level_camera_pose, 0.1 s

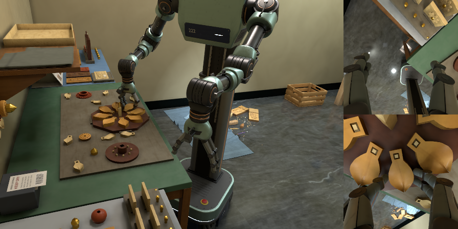R -200 672 1357, 4 100 7, -85 0 53, 52, tips 0 -35 146, 12 34 146, -12 34 146. L 102 529 706, 0 100 0, -86 0 52, 126, tips 0 75 145, 12 -74 147, -12 -74 147. Base. Camera 720, 2 47 88, 100 -5 0
R450668589504600507415500553052t500500500i500500500m500500500 L526632426500600500414500552126t500500500i500500500m500500500 B500500500

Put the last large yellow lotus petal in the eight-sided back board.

R450662589504600507415500553059t500497500i500504501m500503500 L526632427
